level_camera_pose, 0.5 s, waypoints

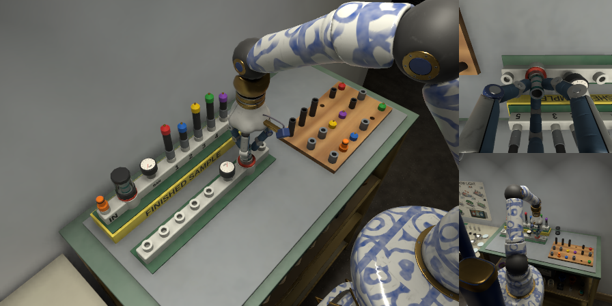R 37 677 576, -1 100 0, -95 -1 -30, 19, tips 0 -16 146, 16 10 147, -15 9 146. Base. Camera 770, -1 77 64, 100 1 0
R509669394499600500405499470019t500500500i500500500m500500500 B500500500

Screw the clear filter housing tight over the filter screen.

R509669394499600500405499470034t500491500i506503500m494503500
